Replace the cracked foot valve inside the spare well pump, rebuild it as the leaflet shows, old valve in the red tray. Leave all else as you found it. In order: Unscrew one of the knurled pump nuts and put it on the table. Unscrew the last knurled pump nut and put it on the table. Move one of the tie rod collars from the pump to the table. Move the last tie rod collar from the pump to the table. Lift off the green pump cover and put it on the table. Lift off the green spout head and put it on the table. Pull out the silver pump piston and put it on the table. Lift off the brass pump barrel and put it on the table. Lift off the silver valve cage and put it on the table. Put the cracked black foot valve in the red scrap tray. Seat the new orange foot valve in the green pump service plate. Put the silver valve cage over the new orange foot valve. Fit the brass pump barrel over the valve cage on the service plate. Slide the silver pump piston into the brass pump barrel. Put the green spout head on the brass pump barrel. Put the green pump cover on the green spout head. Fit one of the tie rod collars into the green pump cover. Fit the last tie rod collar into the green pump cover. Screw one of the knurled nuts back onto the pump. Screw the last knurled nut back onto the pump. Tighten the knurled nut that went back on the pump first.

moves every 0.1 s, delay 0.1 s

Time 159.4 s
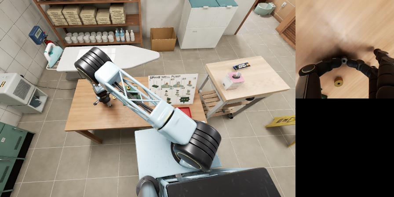C561 R399769388486598514430480569012t500479658i530595677m500515660r470595676e445598340

hold
R501501500
hold
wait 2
Rt500504498m500493497
R501500500500499500500t500499500m500499500
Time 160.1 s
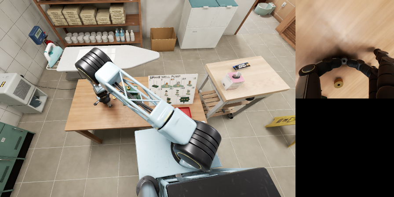C561 R399769388485598514430480569012t500479658i530595677m500515660r470595676e446598340

R501499500m500501500
hold
Rt500498500m500502500
Rt500496500i500512493m500505500r500512494
R500500500t500493500i500519490m500508500r500517491
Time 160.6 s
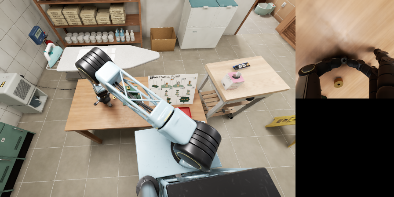C561 R400769388485598514430480568015t500478658i530595676m500517661r470596676e446597340

Ri500520488m500508500r500516490
Rt500497500i500516489r500514490
Ri500510491r500512490
Ri500511491m500501499r500510492
R500497500r500507495
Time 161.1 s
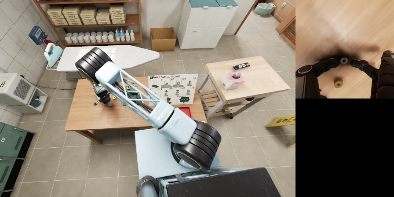C561 R400769388485598514430480568029t500472658i530617663m500525661r470619661e446598340

R500482500i500508493
R500464500i500504497
R501449500e505458486
R502444500r500502498e507454483
R506443501
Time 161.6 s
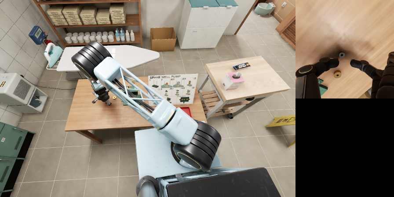C561 R400753388485598514430479568030t500472658i530624657m500525660r470623659e448582336

R513444502
R524448503499502499500
R533453504498505498500
R542462505497507498500
R547468506497508498500
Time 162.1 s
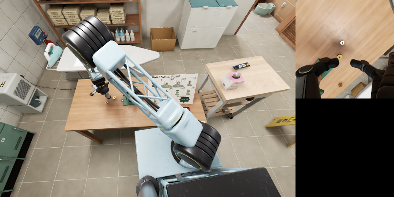C561 R410727389486598514432481571030t500472658i530625657m500525660r470623659e460559332

R552475507497508498500
R554478507497508498500
R555480506498508497500
R555479506498508497500
R554479506497508498500
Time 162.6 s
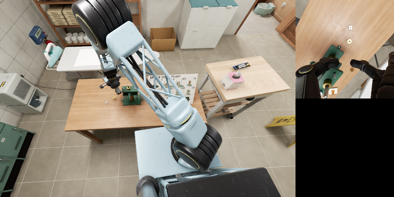C561 R437714392491599511442485581030t500472658i530625657m500525660r470623659e474544333

R554480507497508498500
R555482507497508498500
R554486506497508498500e522485501
R547500505498507498500e515496508
R537516505498505498500
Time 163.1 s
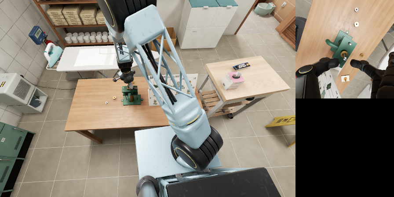C561 R465705396495600508454490588030t500472658i530625657m500525660r470623659e488536336

R522524503
R509523502
R503515500
R501509499
hold
